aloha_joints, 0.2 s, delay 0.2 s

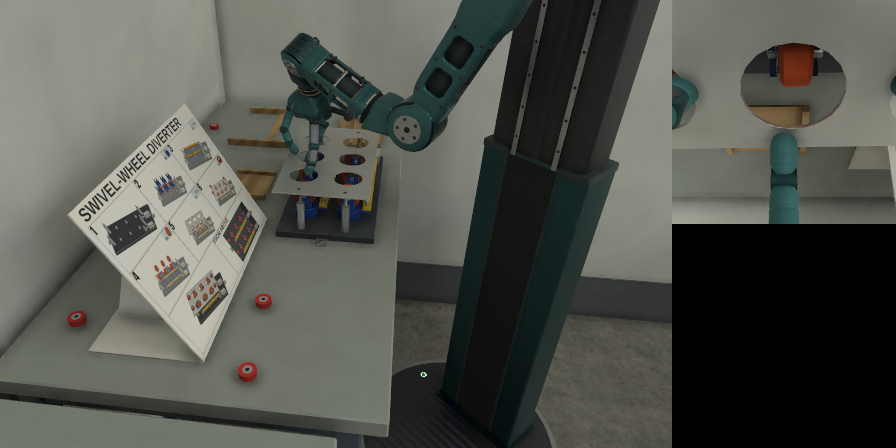R joints 70 18 97 -35 -104 -91, 186 -433 123, 18 -20 -96, 96 24 13, 85, tips 0 -67 152, 69 40 152, -4 3 149. Torso joints 811. Base. Camera 805 467 632, -53 -65 -55, -78 63 1
[1.227, 0.321, 1.699, -0.610, -1.814, -1.580, 0.57, 0.000, -0.067, 0.152, 0.069, 0.040, 0.152, -0.004, 0.003, 0.149, 0.811, 0.000, 0.000, 0.000]

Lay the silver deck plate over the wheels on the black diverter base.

[1.225, 0.311, 1.660, -0.608, -1.795, -1.563, 0.47, 0.000, -0.026, 0.148, 0.014, 0.007, 0.149, -0.003, 0.002, 0.150, 0.811, 0.000, 0.000, 0.000]
